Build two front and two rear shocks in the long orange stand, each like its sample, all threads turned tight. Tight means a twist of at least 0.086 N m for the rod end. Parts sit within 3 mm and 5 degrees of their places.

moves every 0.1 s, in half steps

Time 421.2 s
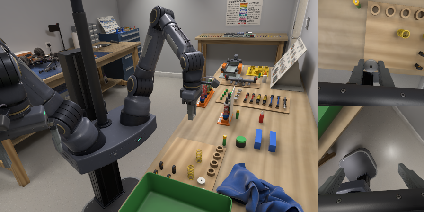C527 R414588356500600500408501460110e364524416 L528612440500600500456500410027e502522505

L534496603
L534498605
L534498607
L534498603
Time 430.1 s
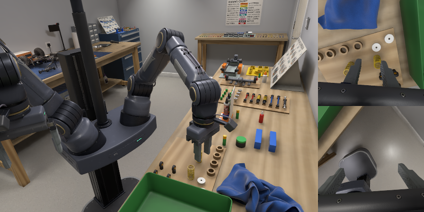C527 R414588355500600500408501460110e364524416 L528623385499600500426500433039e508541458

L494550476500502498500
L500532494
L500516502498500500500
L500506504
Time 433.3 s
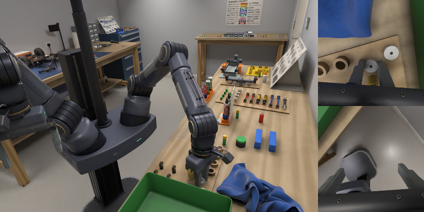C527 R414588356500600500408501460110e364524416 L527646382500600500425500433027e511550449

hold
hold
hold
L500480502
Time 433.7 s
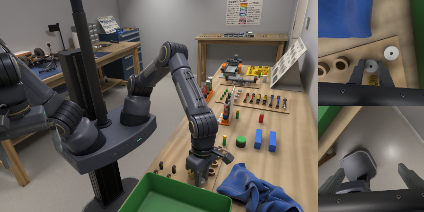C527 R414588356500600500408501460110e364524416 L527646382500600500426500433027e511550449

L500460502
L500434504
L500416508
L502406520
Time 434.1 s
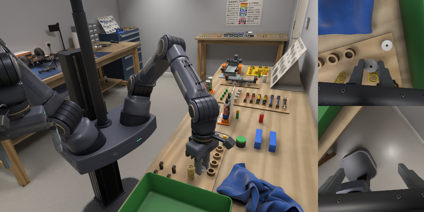C527 R414588356500600500408501460110e364524416 L528630383500600500425500433027e509545453

L507408540500498500500
L513426564500496500500
L518442584500494500500
L520462596502494500500
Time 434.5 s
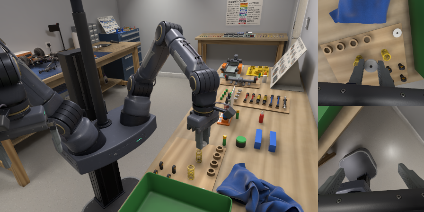C527 R414588356500600501408501460110e364524416 L531615398500600499428500431027e508534467

L522472602502492500500
L522486602500492500500
L522492606500492500500
L520496604502492500500
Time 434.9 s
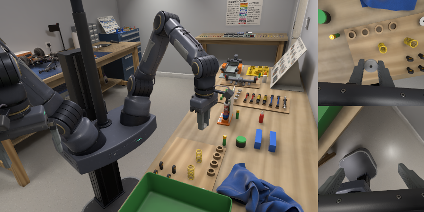C527 R414588356500600500408501460110e364524416 L535612420500600500432500427027e506526486

L522498602502492500500
L522498606500492500500
L522498604500494500500
L522500604500492500500
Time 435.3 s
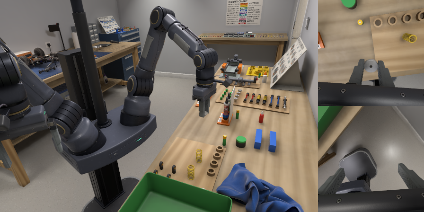C527 R414588356500600500408501460110e364524416 L541612443501600500436500423027e503522502

L522500604500492502500
L520498604502492500500
L520498602502492500500
L520498604500492500500
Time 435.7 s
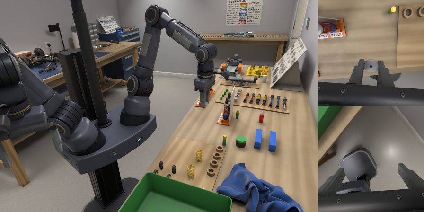C527 R414588356500600500408501460110e364524416 L546612466500600500441500419027e497521516

L520498604500494500500
L522500604502494500500
L522500604502492500500
L522498606500492500500
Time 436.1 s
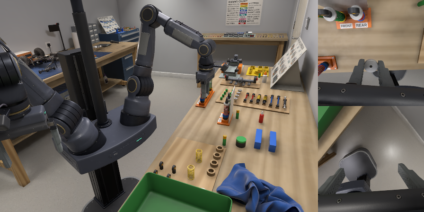C527 R414588356500600500408501460110e364524416 L550612489500600500446500416027e490520524

L520498606500492500500
L520500602502492500500
L522500602502492500500
L522498604500492498500
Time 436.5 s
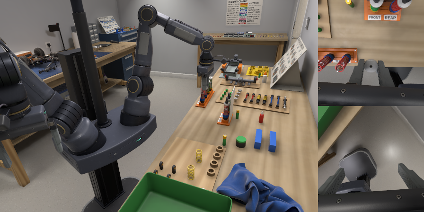C527 R414588356500600500408501460110e364524416 L555612512500600500451499413027e486520527

L520498604500492498500
L522498604502492500500
L522500600502494500500
L520500594500496500500
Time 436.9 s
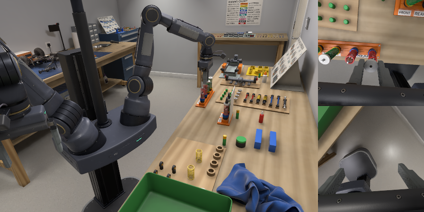C527 R414588356500600500408501460110e364524416 L560612534500600500455500411027e489520525

L516500584500496500500
L511500562
L507498538
L504498518
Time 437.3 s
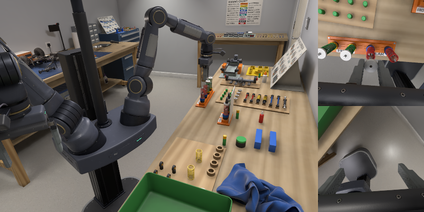C527 R414588356500600500408500460110e364524416 L563612546500600500456500410027e495521523

hold
hold
hold
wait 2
L496500498
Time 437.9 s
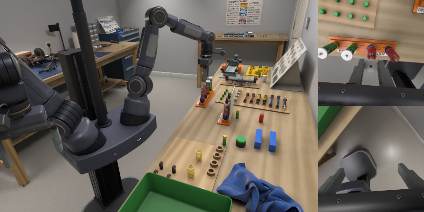C527 R414588356500600500408500460110e364524416 L563612546500600500457500410027e495521523

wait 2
L500498500
hold
L498502500
L498512500
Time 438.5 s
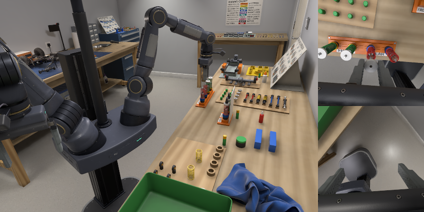C527 R414588356500600500408500460110e364524416 L562612546500600500456500410027e495521523

L498524500
L498528502
L498528500
L500528500
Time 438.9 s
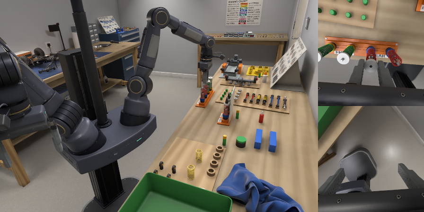C527 R414588356500600500408500460110e364524416 L562618545500600500457499410027e498522522

L500526502
L498520500
L498512500
L498506500
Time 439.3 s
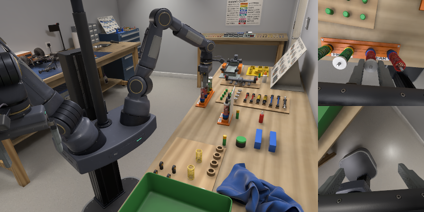C527 R414588356500600500408500460110e364524416 L562623546500600500457500410027e501523521

hold
hold
L500498500500500500510
hold
hold
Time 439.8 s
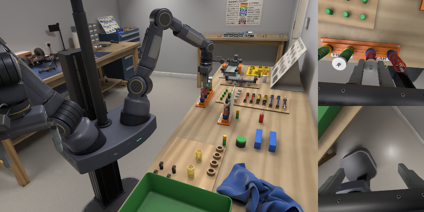C527 R414588356500600500408500460110e364524416 L563623546500600500457500410027e501523521

hold
hold
hold
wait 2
L498482500
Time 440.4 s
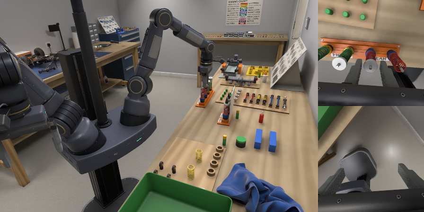C527 R414588356500600500408500460110e364524416 L563623546500600500457500410037e501523521

L498466500500500498503
L496464494
L494468482
L489480454
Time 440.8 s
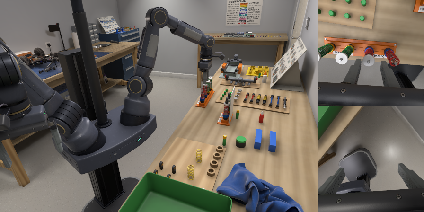C527 R414588356500600500408500460110e364524416 L562616544501600500457500410040e496521522

L483490430
L480496412
L478498402
L478500398
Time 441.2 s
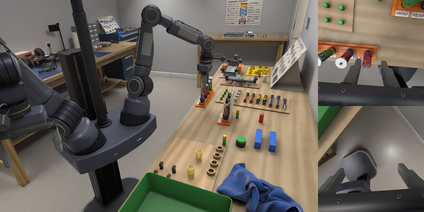C527 R414588356500600500408500460110e364524416 L558615525501600500457500410040e488520525

L478500396
L478500396
L478498400
L478498400
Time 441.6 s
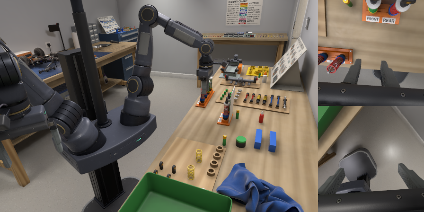C527 R414588356500600500408500460110e364524416 L554615502501600500457501410040e488520526

L476500396
L476500398
L478500400
L478500400
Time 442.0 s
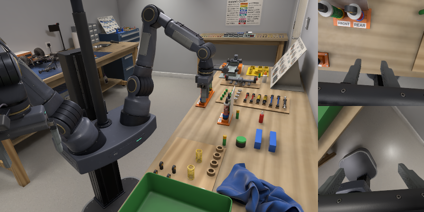C527 R414588356500600500408500460110e364524416 L549615479501600500457501410040e493520521

L478500398
L478498398
L478498400
L478500398
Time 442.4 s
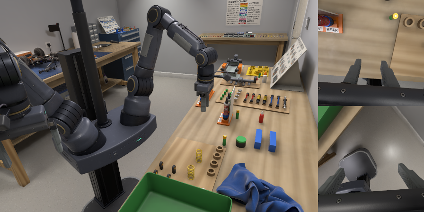C527 R414588356500600500408500460110e364524416 L544615456500600500457500410040e500521511

L478500400
L478498400
L478498400
L478500400
